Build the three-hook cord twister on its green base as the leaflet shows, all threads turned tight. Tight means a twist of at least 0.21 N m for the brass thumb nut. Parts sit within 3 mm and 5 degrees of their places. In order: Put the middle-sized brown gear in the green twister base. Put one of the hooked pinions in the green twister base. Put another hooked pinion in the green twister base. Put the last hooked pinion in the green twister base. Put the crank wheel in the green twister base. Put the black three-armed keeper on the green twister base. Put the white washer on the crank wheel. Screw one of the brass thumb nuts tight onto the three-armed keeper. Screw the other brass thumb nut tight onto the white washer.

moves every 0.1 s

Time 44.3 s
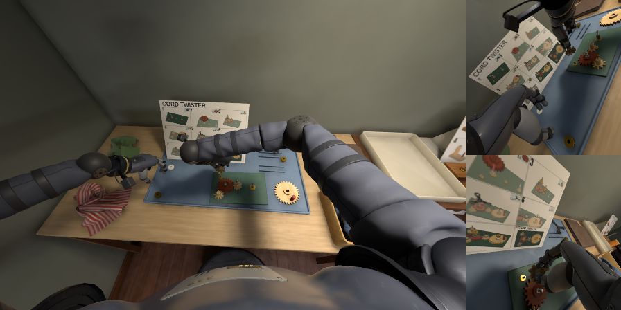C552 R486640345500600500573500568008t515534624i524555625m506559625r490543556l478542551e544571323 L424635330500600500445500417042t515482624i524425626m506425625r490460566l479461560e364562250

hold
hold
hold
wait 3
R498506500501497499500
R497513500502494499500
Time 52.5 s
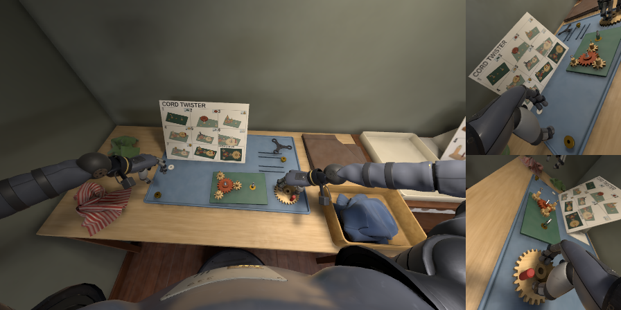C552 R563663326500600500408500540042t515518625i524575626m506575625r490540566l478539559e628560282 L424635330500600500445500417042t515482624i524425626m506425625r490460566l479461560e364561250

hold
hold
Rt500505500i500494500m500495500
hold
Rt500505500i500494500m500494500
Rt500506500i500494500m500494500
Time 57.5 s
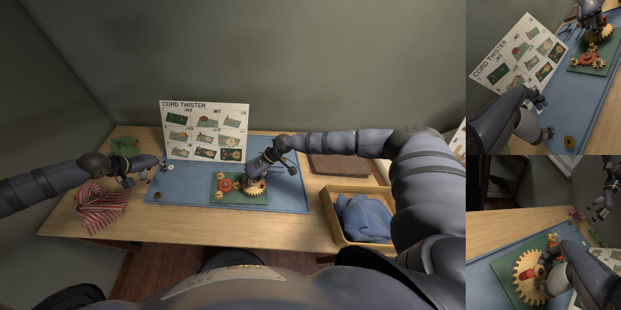C552 R523654332500600500407500463024t514525624i524564625m506564625r490543556l478542551e603567310 L424635330500600500445500417042t515482624i524425626m506425625r490460566l479461560e364561250

R501499499
hold
R500501500
R500503500
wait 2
R500501501
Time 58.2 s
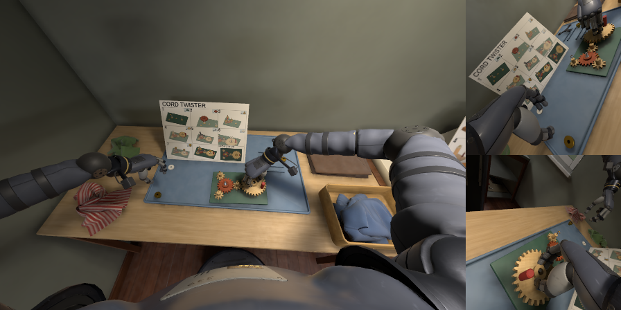C552 R524654332500600500407500463024t514525624i524564625m506563625r490543556l478542551e603567310 L424635330500600500445500417042t515482624i524425626m506425625r490460566l479461560e364561250

hold
R499501501
R499500500e497497503
R499500499
R499501498
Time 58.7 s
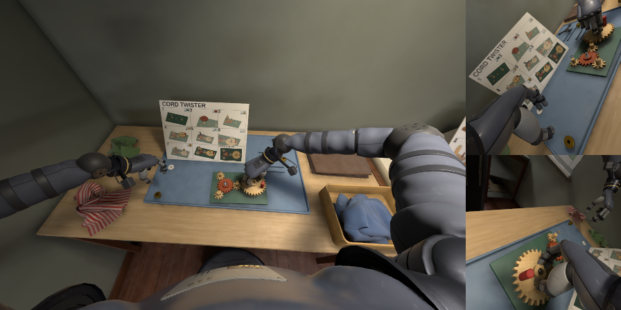C552 R523654332500600500407500463024t514525624i524564625m506563625r490543556l478542551e602566310 L424635330500600500445500417042t515482624i524425626m506425625r490460566l479461560e364561250

R501501498
R502500498
R502499499
R502499501
R502499502
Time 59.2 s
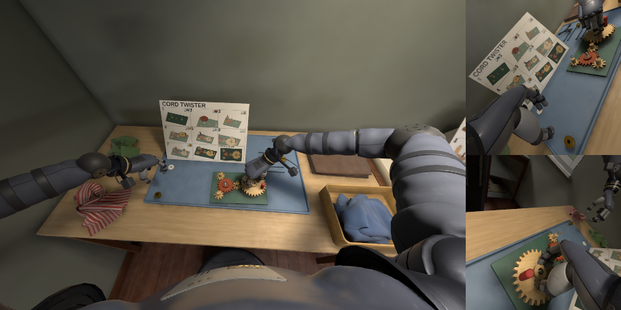C552 R524655332500600500407500463024t514526624i524565625m506564625r490543556l478542551e603566310 L424635330500600500445500417042t515482624i524425626m506425625r490460566l479461560e364561250

R501500502
R500500502t502511498
hold
R500502500t501501500
Rt500498501i500496500m501498500
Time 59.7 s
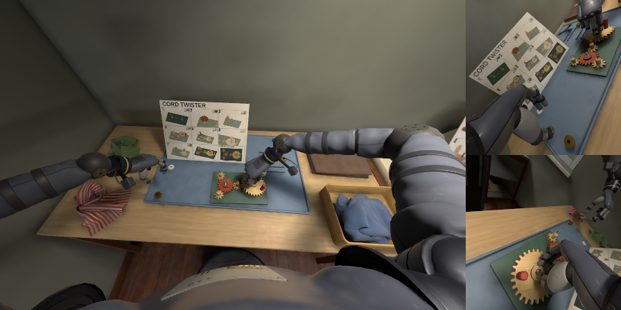C552 R523655332500600499407500463009t516537622i523562625m505560624r490543556l478542551e603566310 L424635330500600500445500417042t515482624i524425626m506425625r490460566l479461560e364561250

R501502499r500499502l500499501
Rl501499502
Rr500499502
Ri499498499r500500502
R502502500l500500501
R502497500t501500500
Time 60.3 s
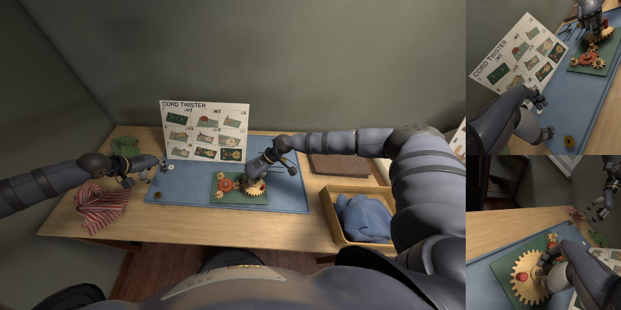C552 R523654332500600500407500463009t515537622i523561625m506559625r490542559l479541553e603566310 L424635330500600500445500417042t515482624i524425626m506425625r490460566l479461560e364561250

R502491500
R501486500t500501500i500496499m500497499
R500484500t500502500
R500484500t500503499i500497499m500497499r500500499l500500499
R500484500t499497502i501501501m500499501r500498507l501498506
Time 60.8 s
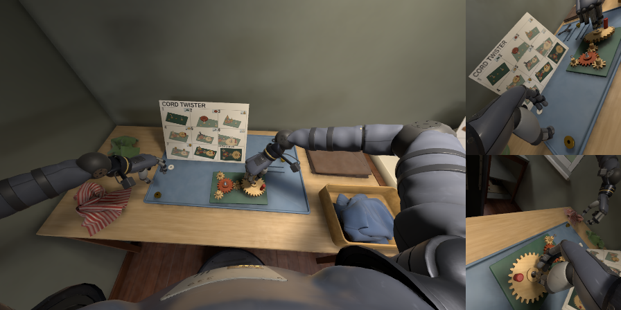C552 R524647332500600500407500463004t516538622i523557624m506557624r490542559l478541554e605563309 L424635330500600500445500417042t515482624i524425626m506425625r490460566l479461560e364561250

R499486500t499498502i501499501m500498501
R500488500t499499502m500498501e502491500
R501492500t500503501i500497501m500496501
Rt500505500i500496500m500496500
Rt500505500i500495500m500496500
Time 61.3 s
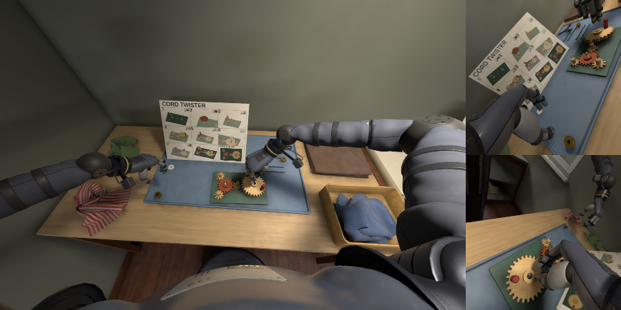C552 R524642332500600500407500463001t515538625i524555626m507553625r490540566l479539560e606560309 L424635330500600500445500417042t515482624i524425626m506425625r490460566l479461560e364561250

Rt500502499i499498499m500499499
Rt500506498i499497499m500497499r500500499l500501499
Rt501510497i499496499m499495498r500500497l500500498
Rt501512496i499495498m499494497l501500497
Rt500505499i499497499m499497499r500500497l501500497
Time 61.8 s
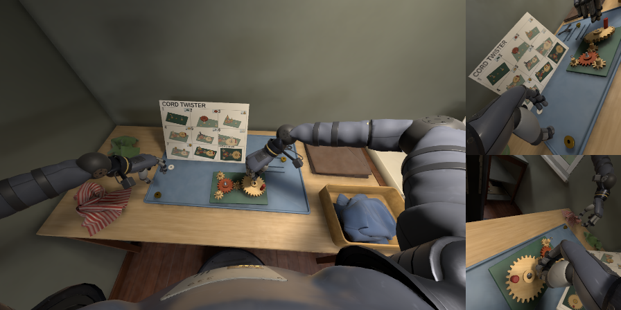C552 R524642332500600500407500463000t515543624i524551625m506550625r490540564l479539557e606560309 L424635330500600500445500417042t515482624i524425626m506425625r490460566l479461560e364561250

Rt500502499i499499499m500498499r500500497
Ri500499500r500500497l500500498
Rr500501498l500501498
hold
Rl500501500
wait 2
R501502500500500502500t500500499i500502500m500502500
R503505500500499504500t500490501i501511501m500512501r500500502l500500502
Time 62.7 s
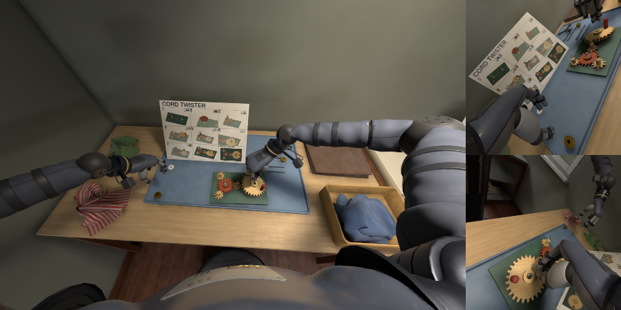C552 R524643332499600500407499463000t515542624i524552625m506550625r490541561l479540555e606560308 L424635330500600500445500417042t515482624i524425626m506425625r490460566l479461560e364561250

R504507500499499505500t500480501i501519501m501521501r500500504
R504507500499499506500t500478501i500517500m500522500r500500504
R504507501499499507500i499514499r500499503l500500502
R504508501499499507500r500500502
R504508501500499506500m500502500
